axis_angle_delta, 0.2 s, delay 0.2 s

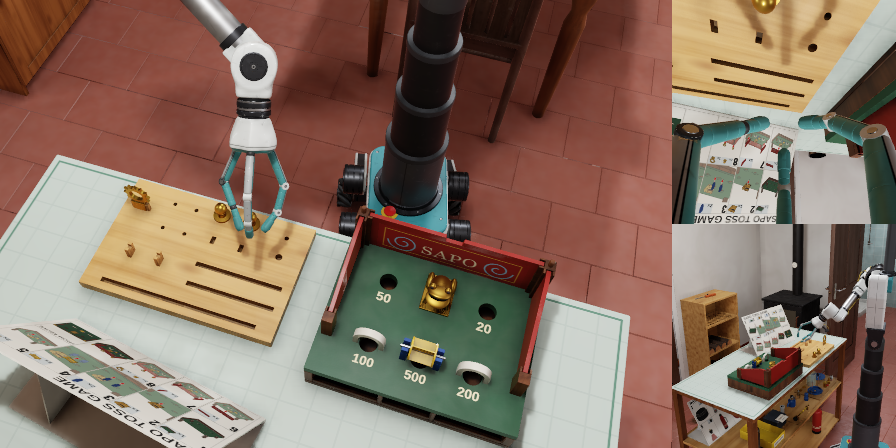R 496 -339 160, 66 1 -75, 36 88 32, 38, tips 0 -25 200, 22 12 199, -22 13 200. Base. Camera 1144 -161 1241, -53 -2 -85, -7 100 2

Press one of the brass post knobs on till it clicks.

position: -0.5 -2.0 -1.7; rotation: 0.73 -0.68 0.00 0.9; index: 0.0 0.1 0.1; middle: 0.0 0.0 0.0
base: 0.0 0.0 0.0
